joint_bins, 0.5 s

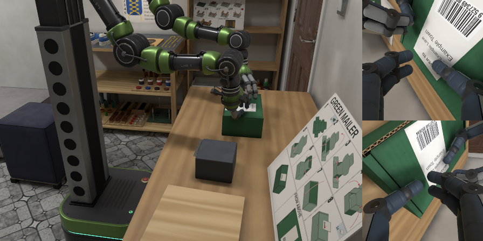R joints 12 26 68 9 -91 -78, 660 -220 902, 31 69 -66, 25 61 75, 6, tips 0 -8 143, 12 15 147, -12 15 147. L joints -24 40 45 6 -77 -44, 688 -140 912, 31 -70 -64, -24 60 -76, 26, tips 0 22 145, 12 -21 147, -12 -21 146. Torso joints 695. Base. Camera 633 -1299 1378, -16 88 -44, 98 18 -1

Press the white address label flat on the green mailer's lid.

128 128 128 128 128 128 51 128 122 129 128 128 128 128 128 128 128 128 130 128 127 128 85 128 129 127 128 128 128 128 128 128 128 128 128 128
